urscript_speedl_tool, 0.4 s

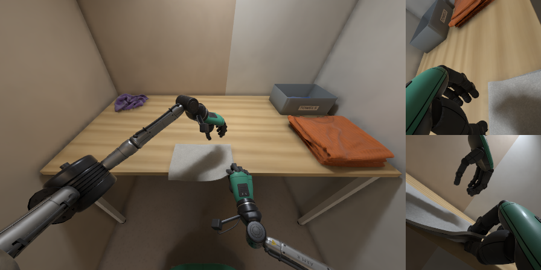R 112 492 308, -5 64 77, -5 -77 64, 2, tips 16 44 124, 23 59 128, 5 63 123, -13 54 122, -28 55 109. L 55 405 448, 2 99 13, -93 7 -37, 38, tips 15 -20 124, 21 -73 125, 4 -73 125, -12 -74 122, -28 -76 109. Base. Head 0 34. Camera 503, 0 66 75, 100 0 0

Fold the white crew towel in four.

speedl(in_tool([0.000, 0.000, 0.000, 0.00, 0.00, 0.00]), a=5) # right
rq_move(255) # right
set_thumb([0.000, 0.000, 0.000]) # right
set_index([0.000, 0.000, 0.000]) # right
set_middle([0.000, 0.000, 0.000]) # right
set_ring([0.000, 0.000, 0.000]) # right
set_little([0.000, 0.000, 0.000]) # right
speedl(in_tool([0.020, -0.096, 0.075, -0.15, 0.02, 0.34]), a=5) # left
rq_move(155) # left
set_thumb([0.000, 0.000, 0.000]) # left
set_index([0.000, 0.000, 0.000]) # left
set_middle([0.000, 0.000, 0.000]) # left
set_ring([0.000, 0.000, 0.000]) # left
set_little([0.000, 0.000, 0.000]) # left
set_base([0.000, 0.000, 0.000])
set_head([0.00, 0.00])
